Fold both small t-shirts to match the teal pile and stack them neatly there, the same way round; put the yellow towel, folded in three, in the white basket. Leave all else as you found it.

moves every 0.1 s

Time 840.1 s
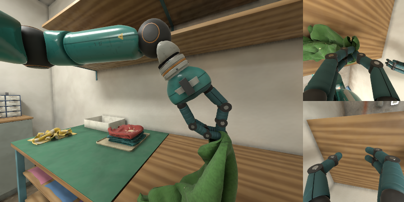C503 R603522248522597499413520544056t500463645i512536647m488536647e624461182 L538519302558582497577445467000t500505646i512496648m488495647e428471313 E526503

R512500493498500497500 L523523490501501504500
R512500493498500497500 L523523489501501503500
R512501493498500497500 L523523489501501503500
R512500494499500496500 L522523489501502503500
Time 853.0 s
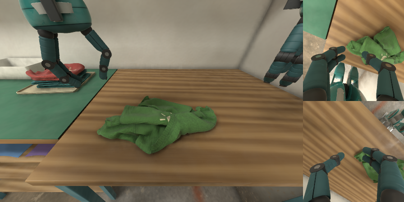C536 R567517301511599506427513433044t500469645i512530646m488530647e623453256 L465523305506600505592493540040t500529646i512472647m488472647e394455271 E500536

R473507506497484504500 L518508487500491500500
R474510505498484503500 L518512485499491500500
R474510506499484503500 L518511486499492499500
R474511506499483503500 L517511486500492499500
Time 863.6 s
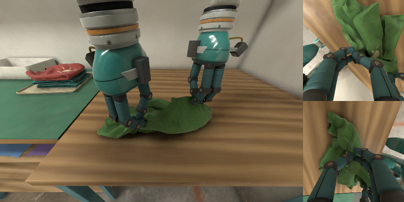C536 R532536306499600491515491401000t500494647i512507647m488507648e598470278 L493538289509599510557487581000t500504645i512495646m488497646e415467283 E500536

R503484493506504502500 L492482506497496502500
R503486493505504502500 L493485506497497502500
R503489493504503502500 L493487505497498502500
R503492495503502502500 L494490504498498501500
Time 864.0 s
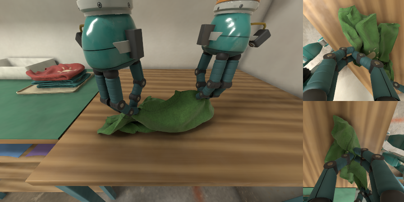C536 R533530303495600499510499400000t500494647i512507647m488507648e603465275 L490532291506600506554492584000t500504645i512495646m488497646e413462282 E500536

R502494496502502501500 L496493503
L498497501499499500500
hold
hold
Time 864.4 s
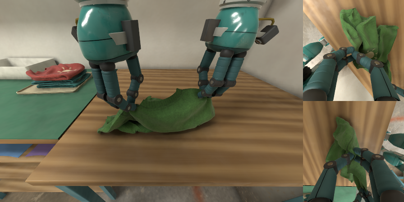C536 R533529303495600500508500400000t500494647i512507647m488507648e605465274 L489530291506600505552493585000t500504645i512495646m488497646e412461281 E500536

R500500500
hold
R500499500 L500499501
R500496500501500500500 L498496502500498500500
R499492500502501500500 L496492503501495500500
R497488499502502501500 L494488504501493499500
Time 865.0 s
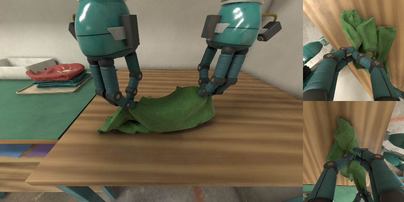C536 R533527303495600501508502400000t500494647i512507647m488507648e605464274 L489529292505600506550492586000t500504645i512495646m488497646e411460281 E500536

R496485499503502501500 L493484505501491498500
R496481499504502501500 L491479507502488498500
R495478498504502501500 L490476509502486498500
R494476498504502501500 L489475509502485497500m500518490
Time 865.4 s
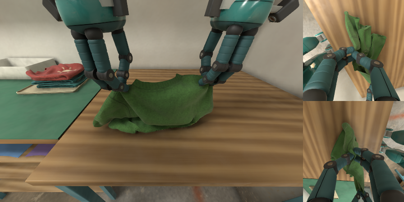C536 R531520302493600507505507400000t500494647i512507647m488507648e605460273 L485520295507599510534489593000t500504645i512495646m488497646e407456279 E500536

R494476499504502501500 L489475509502485497500
R494476499504502501500 L489475508502485498500
R493476498504503501500 L489475508502486498500e491483492
R493476498504503501500 L489476509502486498500
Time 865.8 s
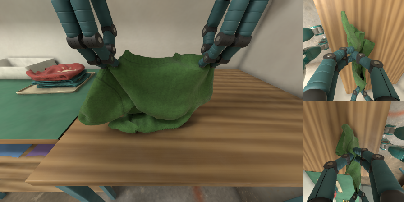C536 R528509302492599513501513401000t500494647i512507647m488507648e605455273 L480509299509599514513485598000t500503645i512494646m488498645e402449275 E500536

R492476499504503501500e496484499 L489476509503487498500
R492476499505504502500e497484498 L490475509504494499500
R492476498505505504500 L490474509505501500500
R492477498505506504500 L489476509506505501500
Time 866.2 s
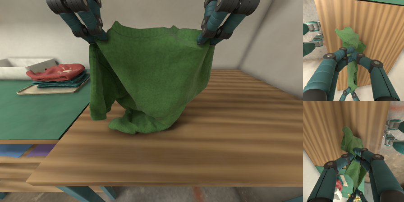C536 R525499301490597521495520402000t500494647i512507647m488507648e604449273 L476499303509597520503479598000t500503644i512494646m488498645e398444271 E500536

R491475499505506504500 L489475509507506501500
R490474499505506505500 L489475509507506501500
R490475498504506505500 L489475509506506501500
R490475498505506504500 L490475510507506501500
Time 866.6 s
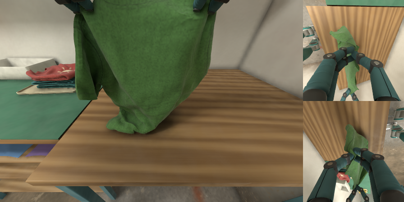C536 R521488301485595529484526405000t500494647i512507647m488507648e602444272 L471488307510595529512470595000t500503644i512494646m488498646e394440267 E500536

R490475498505506504500 L489476510507506501500
R489475499505505505500 L489476509506506501500
R488475498505506505500 L489475509506506501500
R488476498504506505500 L490476509507506501500
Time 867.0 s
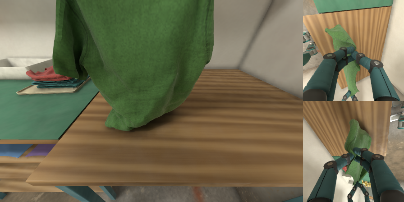C536 R516477300482591537474532409000t500494647i512507647m488507648e600439272 L467477311511592537520461590000t500503644i512495646m488497646e391437263 E500536

R488476498504506506500 L489476509507506501500
R488476497503507507500e495486498 L489476509507506502500
R487476496502507508500e495486497 L490476509507507503500
R487477496502507508500 L490476508507507504500
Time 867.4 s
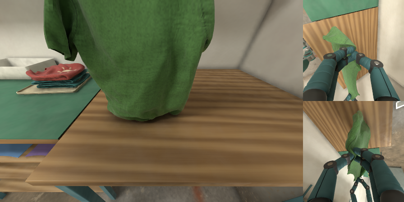C536 R511467299477587543462533413000t500494646i512507647m488507648e597433272 L462467315513588545530453583000t500503644i512495646m488497646e388435260 E500536

R486476496503506509500 L490475508508507503500
R485478495502506509500 L490478509507507503500
R484477495502507509500 L490477509507507503500
R484477494502507508500 L490477509507507504500
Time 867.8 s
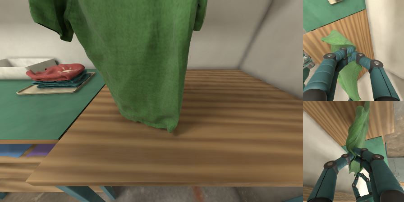C536 R504457297470582548450530419000t500494646i512507647m488507648e593429271 L458457319514584553540446574000t500503644i512495646m488497646e386433256 E500536

R484478494502506508500 L490478508508507504500
R485480494502506508500 L491480507507506503500
R487483495502505507500 L493484506505505502500
R491487497502504505500 L495488505504504502500
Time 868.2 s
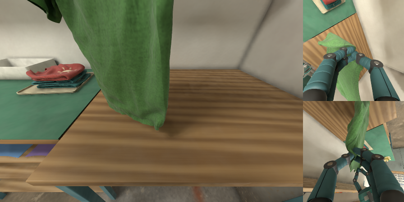C536 R497448295466577554440526424000t500494646i512506647m488507648e589424271 L454448322516579559549442565000t500503644i512495646m488497646e385432254 E500536

R494492498501502503500 L496492504503503501500
R497496498 L498496502
hold
L500500500
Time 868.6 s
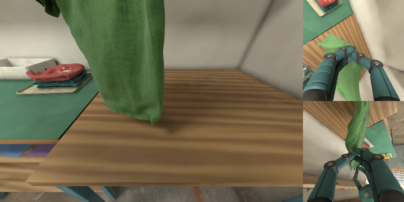C536 R496446294465576555438525426000t500494646i512506647m488507648e587423271 L453446323517578561552440562000t500503644i512495646m488497646e384432253 E500536

R500500500
E501499
R500500500500501500500 E506485
E515458
